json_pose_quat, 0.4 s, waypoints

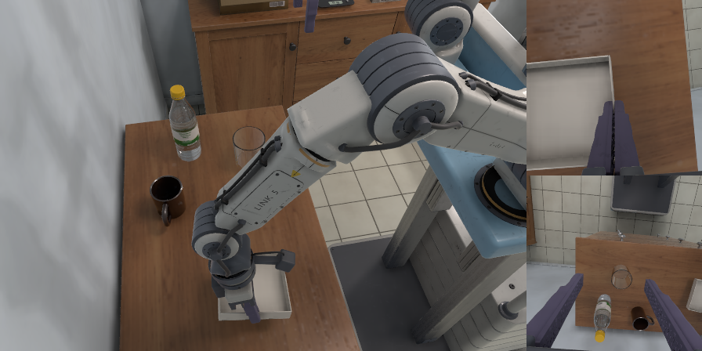R 549 -219 383, 0 0 -100, 0 100 0, 80. L 731 242 91, -17 17 -97, 8 98 16, 1. Camera 767 491 813, -12 -60 -79, -98 19 1
{"right": {"position": [0.549, -0.219, 0.383], "rotation": [0.000, 0.000, 1.000, 0.000], "gripper": 0.080}, "left": {"position": [0.731, 0.242, 0.091], "rotation": [0.087, -0.031, -0.992, -0.082], "gripper": 0.001}}

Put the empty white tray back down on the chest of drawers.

{"left": {"position": [0.705, 0.264, 0.028], "rotation": [0.165, 0.000, -0.986, -0.003], "gripper": 0.000}}
